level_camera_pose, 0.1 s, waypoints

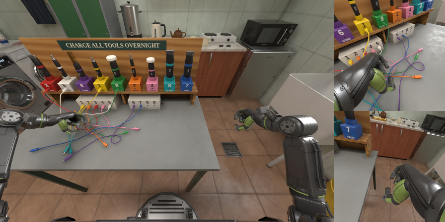R 338 443 346, -42 89 17, 28 -5 96, 17, tips 17 25 107, 17 69 107, 6 44 74, -10 40 66, -21 39 60. L -425 466 328, 46 88 -10, -27 3 -96, 16, tips 17 -25 107, 17 -69 108, 6 -43 74, -10 -40 66, -22 -39 59. Base. Head 0 46. Camera 557, 0 72 70, 100 0 0
R585611336458589517528495596017t500500500i500500500m500500500r500500500l500500500 L394616332546588490473503404016t500500500i500500500m500500500r500500500l500500500 B500500500 E500500

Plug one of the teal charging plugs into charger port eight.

R585611336457589517528495596017m500500499l500500499 L382619326541588477445503417016t499500500i500499500m500500499l501500499 E499500
